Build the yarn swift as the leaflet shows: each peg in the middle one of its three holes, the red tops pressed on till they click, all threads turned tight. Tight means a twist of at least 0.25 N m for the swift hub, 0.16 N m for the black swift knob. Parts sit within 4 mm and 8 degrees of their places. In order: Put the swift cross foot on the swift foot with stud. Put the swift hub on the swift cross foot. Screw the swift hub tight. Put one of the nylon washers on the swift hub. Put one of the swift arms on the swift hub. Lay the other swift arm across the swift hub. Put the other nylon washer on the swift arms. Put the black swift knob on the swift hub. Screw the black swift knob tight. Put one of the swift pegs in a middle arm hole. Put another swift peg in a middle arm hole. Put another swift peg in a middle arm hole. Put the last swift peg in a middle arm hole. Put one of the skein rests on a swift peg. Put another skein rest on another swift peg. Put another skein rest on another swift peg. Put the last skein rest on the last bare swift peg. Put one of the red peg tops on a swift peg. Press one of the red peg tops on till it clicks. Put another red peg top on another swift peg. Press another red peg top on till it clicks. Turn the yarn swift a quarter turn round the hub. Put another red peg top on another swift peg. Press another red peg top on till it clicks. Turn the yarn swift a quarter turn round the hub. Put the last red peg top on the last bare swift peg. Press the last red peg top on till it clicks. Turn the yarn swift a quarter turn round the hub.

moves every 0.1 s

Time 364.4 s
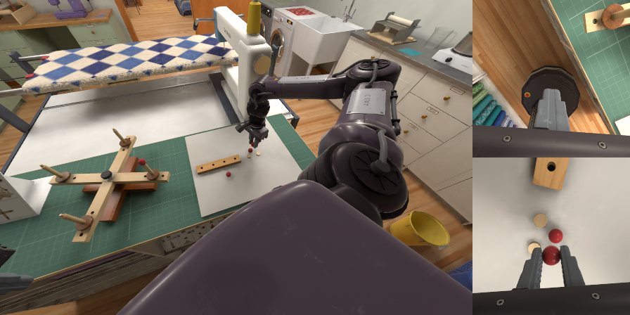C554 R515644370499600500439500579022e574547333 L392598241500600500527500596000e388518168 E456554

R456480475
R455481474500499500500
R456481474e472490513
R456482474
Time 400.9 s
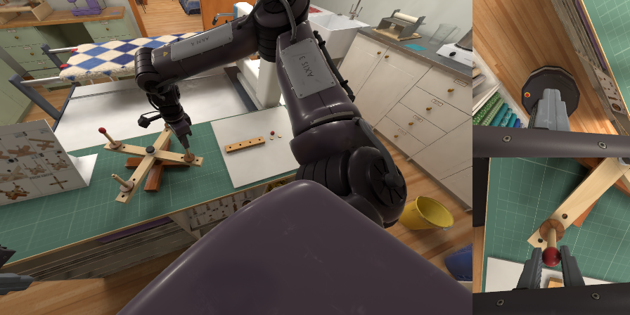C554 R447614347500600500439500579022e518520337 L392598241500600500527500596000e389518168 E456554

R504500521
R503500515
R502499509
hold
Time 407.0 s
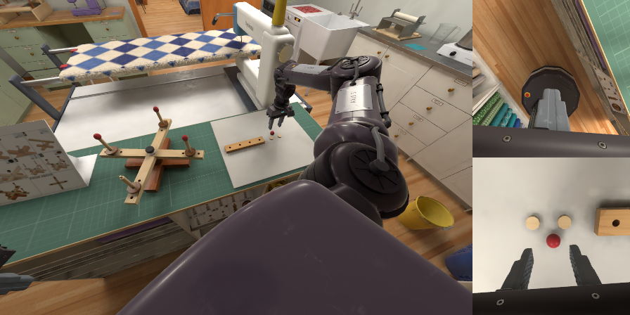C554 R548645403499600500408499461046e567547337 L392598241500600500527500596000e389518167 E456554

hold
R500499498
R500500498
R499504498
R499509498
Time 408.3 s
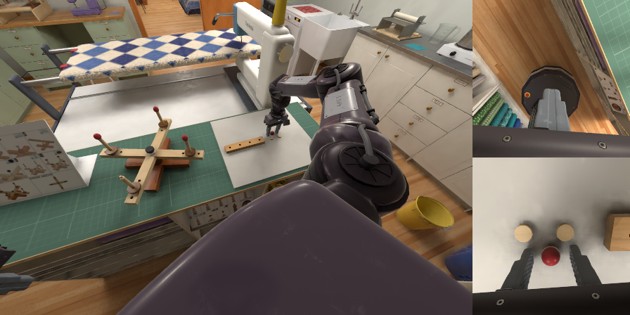C554 R547658403500600499408500461046e562551339 L392598241500600500527500596000e389518167 E456554

R500499498500500500460
R500499498500500500460
R500499499500500500460
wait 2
R500498498500500500465
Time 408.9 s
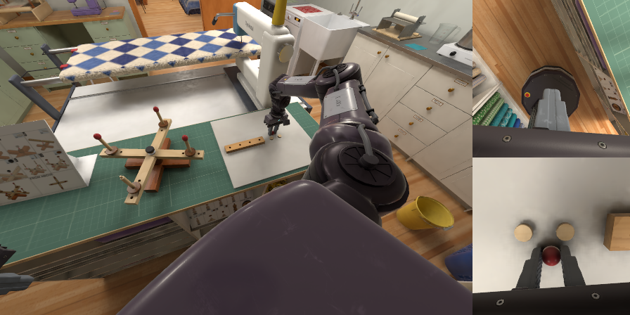C554 R547658403500600499408500461023e562551339 L392598241500600500527500596000e389518167 E456554

hold
hold
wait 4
R500495498
R499491498
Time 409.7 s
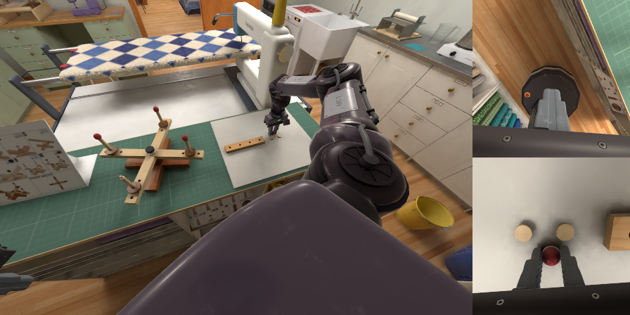C554 R547657403500600499408500461022e562551339 L392598241500600500527500596000e389518167 E456554

R498485497
R494481494
R485478488
R475479481
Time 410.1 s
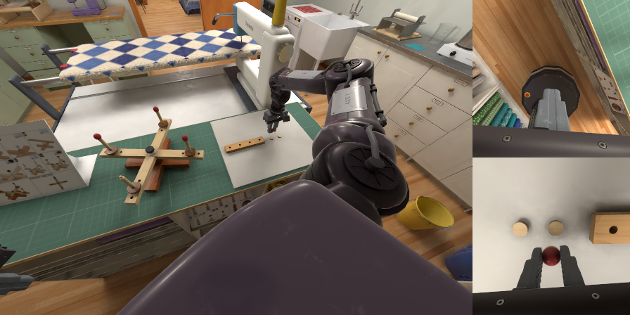C554 R543650401500600499408500461022e566548337 L392598241500600500527500596000e388518167 E456554

R464481474
R456482469
R453483467
R453484466
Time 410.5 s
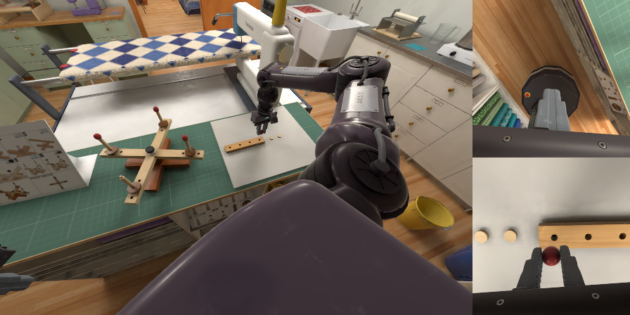C554 R526642388500600500408500461022e570546336 L392598241500600500527500596000e389518168 E456554

R452484466
R452484466
R452484466
R453484466
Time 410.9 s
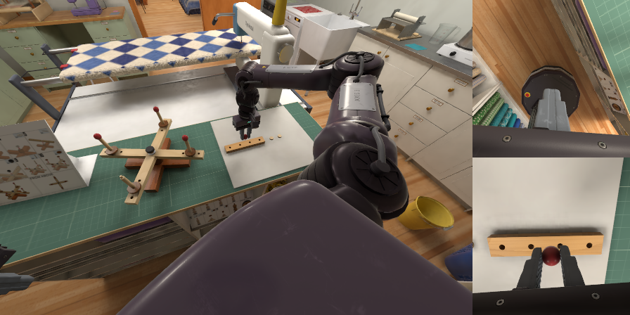C554 R505636374500600499408500461022e565545338 L392598241500600500527500596000e389518168 E456554

R452484466e474487510
R452484466e467481510
R453483467e463482509
R453484467e460481507
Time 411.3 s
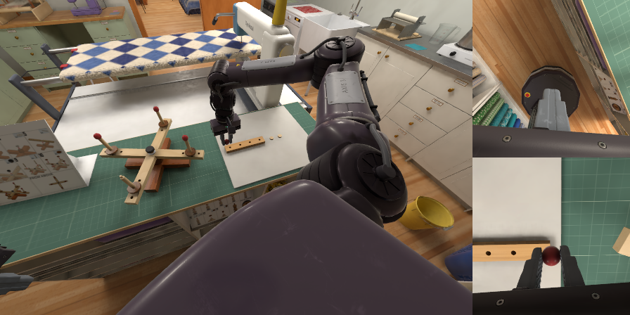C554 R484629360500600499408500461022e552538342 L392598241500600500527500596000e389518168 E456554

R453484466e458480504
R453484466500499501500e456481501
R453484466e454482498
R453483467e452485495
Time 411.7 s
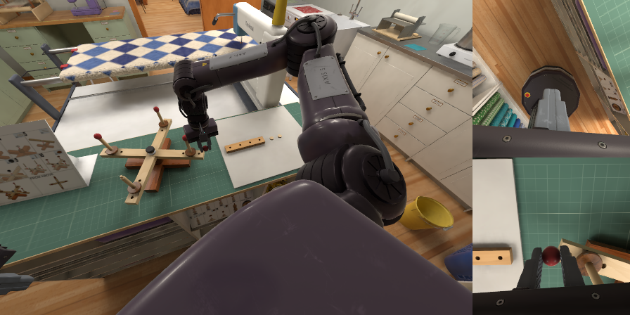C554 R463622345500600499408500460022e533530342 L392598241500600500527500596000e389518168 E456554

R453484467e451486491
R453484467e450483486
R453484467e451486483
R453484467e452490480
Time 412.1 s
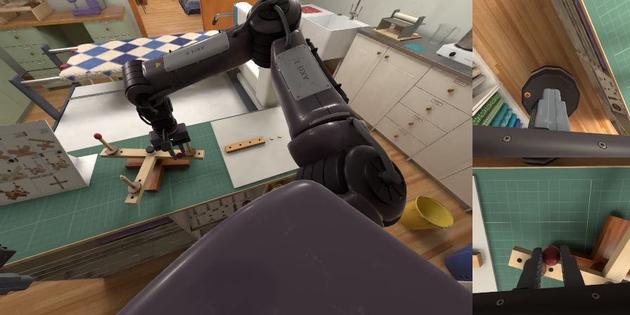C554 R442615331500600499408500460022e513523337 L392598241500600500527500596000e389518168 E456554

R454484467e452487474
R454484467e453489470
R455486468
R456488469
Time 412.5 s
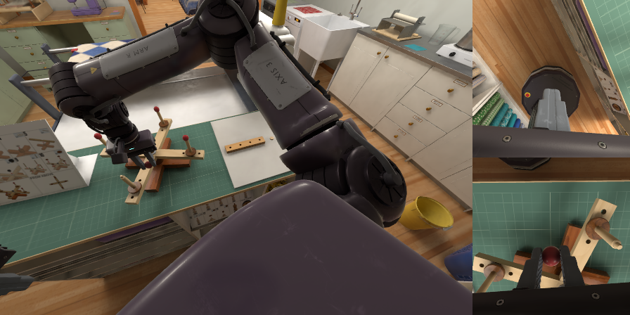C554 R421609316500600499408500460022e493519325 L392598241500600500527500596000e389518168 E456554

R463492473e463501467
R471496479e470498468
R481497487e481499477
R491498493
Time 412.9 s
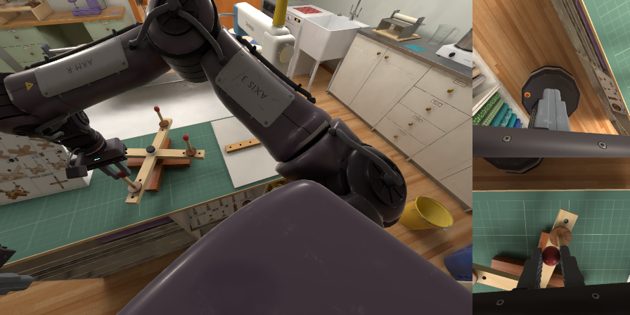C554 R407606307500600499408500460022e481518313 L393598241500600500527500596000e390518168 E456554

R498499497
hold
R502500500
hold
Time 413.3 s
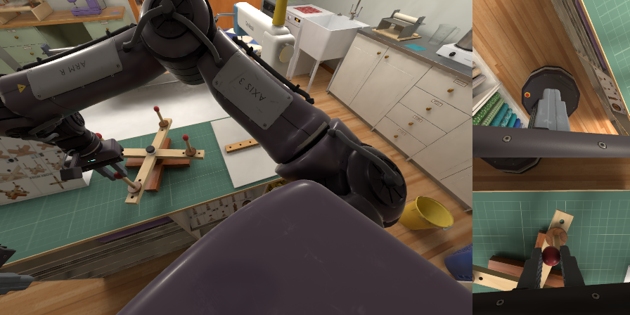C554 R406606306499600499408499460022e480518311 L393598241500600500527500596000e389517168 E456554

R502499500501500500500
R502499500
R500500501500500500500
R496502504
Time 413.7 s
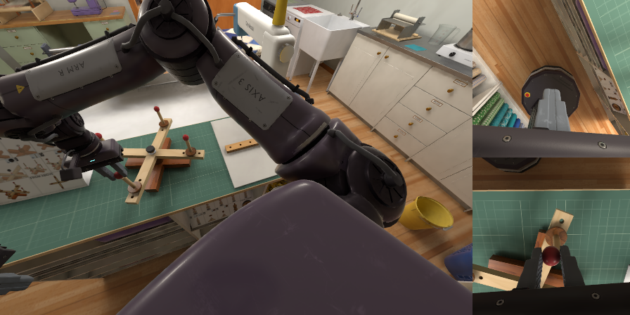C554 R405606306500600500408500460022e480518311 L392598241500600500527500596000e390518168 E456554

R493505507499500500500
R491507508
R492507506499500500500
R497505504
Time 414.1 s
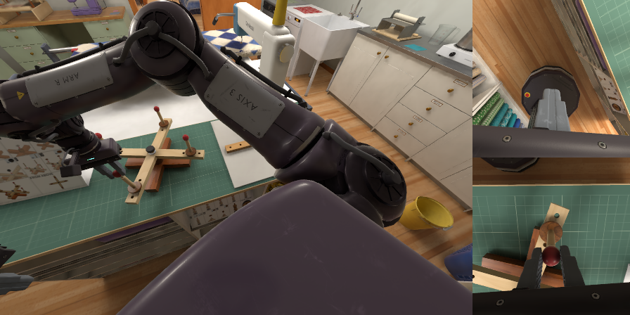C554 R401609309500600498408500460022e476522308 L393598241500600500527500596000e390517168 E456554

R500502501
R502501500
hold
hold
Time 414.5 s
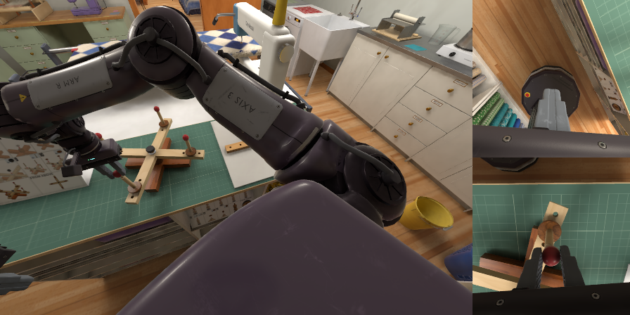C554 R401610309500600498408499460022e476522308 L393598241500600500527500596000e390517168 E456554

hold
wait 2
R504499501
R505500501
hold
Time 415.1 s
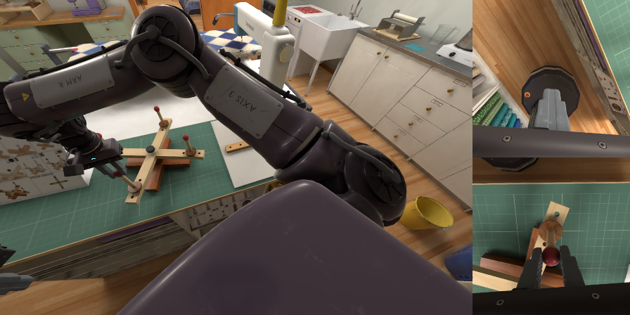C554 R401610310500600498408499460022e476522308 L393598241500600500527500596000e390517168 E456554

hold
hold
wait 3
R502501500
R502503500
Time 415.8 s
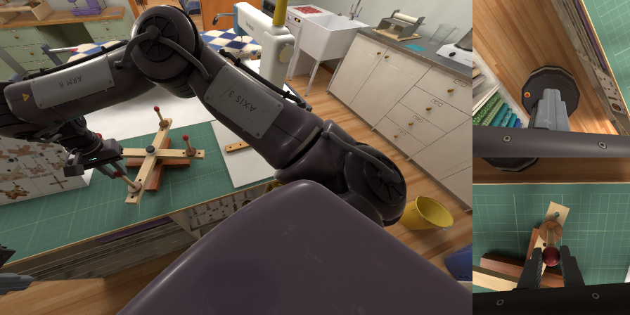C554 R401611310500600498408499460022e476522309 L393598241500600500527500596000e390517168 E456554

R502505500
R502505500
R502504500
hold
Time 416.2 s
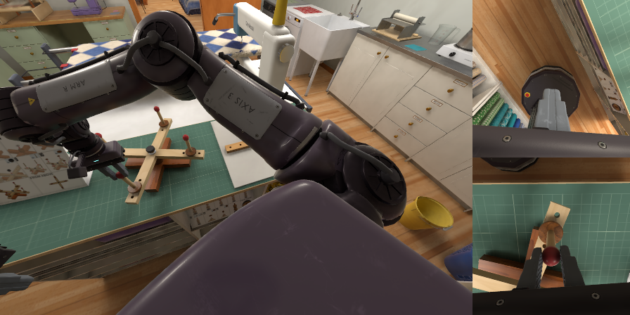C554 R401613310500600498408499460022e476524309 L393598241500600500527500596000e390517168 E456554

hold
hold
R502499500500500500520
hold
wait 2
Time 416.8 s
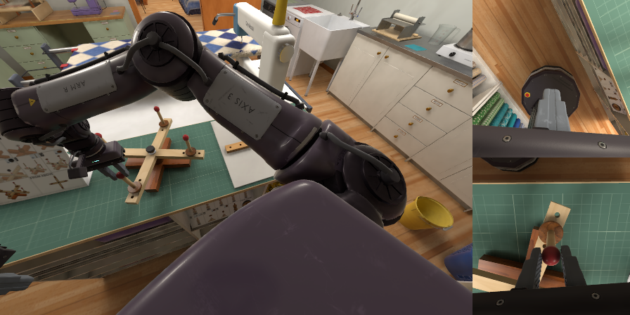C554 R401613310500600498408499460032e476524309 L393598241500600500527500596000e390517168 E456554

hold
hold
R502504499
R502511499
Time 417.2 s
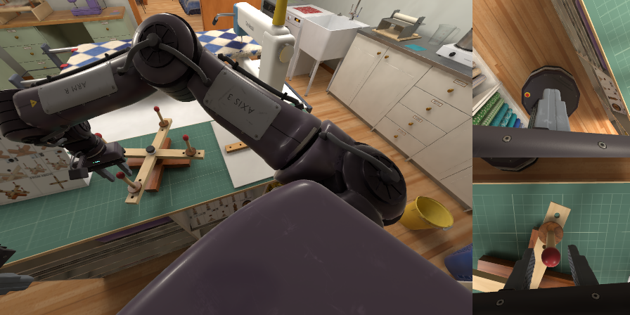C554 R401614310500600498408499460042e475524309 L393598241500600500527500596000e390517168 E456554

R502521499501500500500
R502529500
R502530500
R502524500501500501500
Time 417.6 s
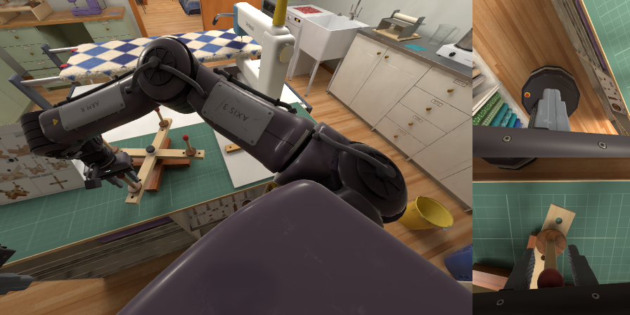C554 R401627310500600499408500460042e474531309 L393598241500600500527500596000e390517168 E456554

R503518499
R503513499
R502511500
R502511500
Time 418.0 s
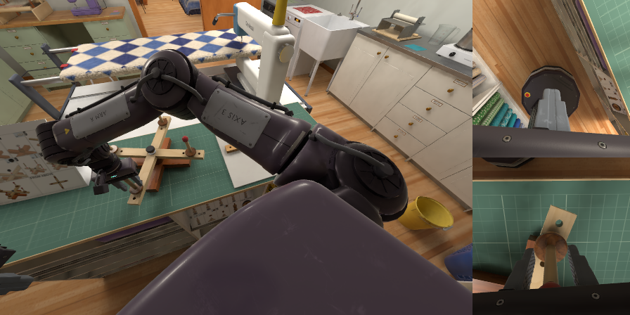C554 R401632310500600500408500460042e473535310 L393598241500600500527500596000e389518168 E456554

R502511500
R502512500
R502511501
R503511501
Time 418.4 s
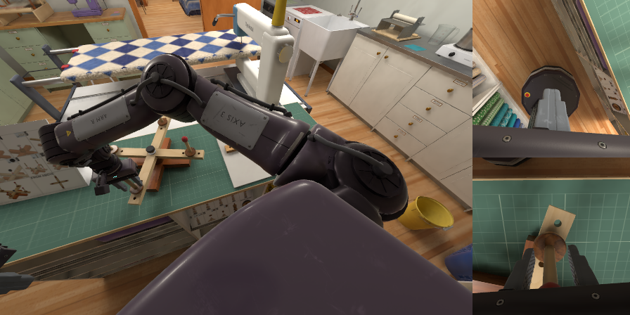C554 R400633310499600501408499460042e472536310 L392598241500600500527500596000e389518169 E456554

hold
hold
hold
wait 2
R504507500
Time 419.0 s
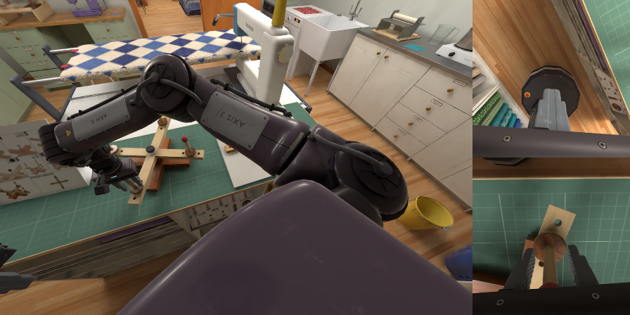C554 R400633310499600501408499460042e472536310 L392598241500600500527500596000e389517169 E456554

R504502499
R504494499
R503486499
R502475500
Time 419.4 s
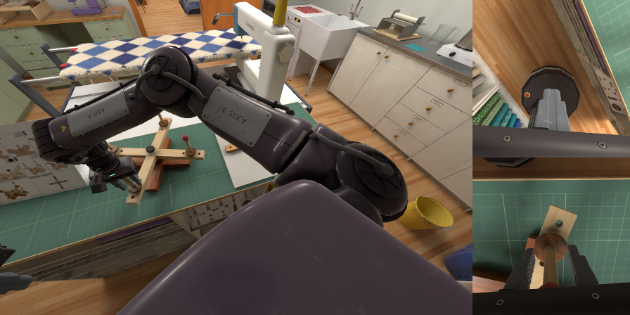C554 R401629309500600500408500460042e474534309 L393598241500600500527500596000e390517168 E456554

R503468499
R503466499
R503469499
R502478500
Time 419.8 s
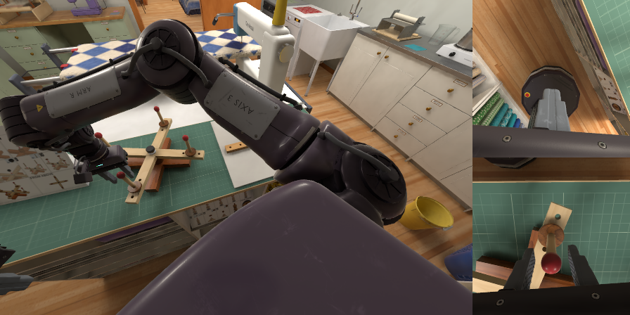C554 R401615310499600500408500460042e475526310 L393598241500600500527500596000e389517168 E456554

R501488500
R501495500
hold
hold
R503499500500500500460
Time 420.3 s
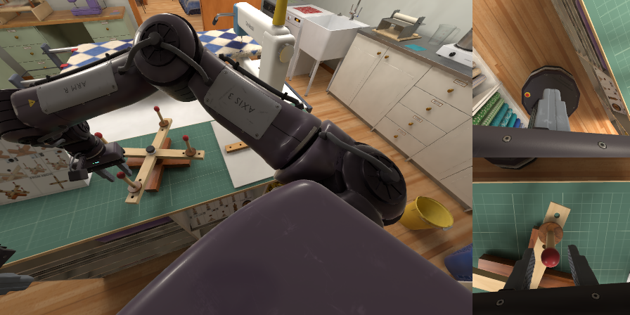C554 R402613310500600500408500460042e476524309 L393598241500600500527500596000e390517168 E456554

R502499500500500500460
R502499500500500500460
hold
R502500499500500500469
